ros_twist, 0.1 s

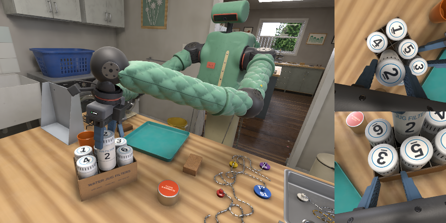R 974 31 86, 17 56 -81, 96 -28 0, 42. L 1051 106 170, 7 -13 -99, -88 -47 0, 51. Camera 1265 503 440, -72 -59 -38, -65 76 6

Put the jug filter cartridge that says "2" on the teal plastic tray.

right_twist: {linear: {x: 0.000, y: 0.000, z: 0.000}, angular: {x: 0.00, y: 0.00, z: 0.00}}
right_gripper: {position: 0.042}
left_twist: {linear: {x: -0.002, y: 0.001, z: 0.131}, angular: {x: 0.00, y: 0.00, z: 0.00}}
left_gripper: {position: 0.038}
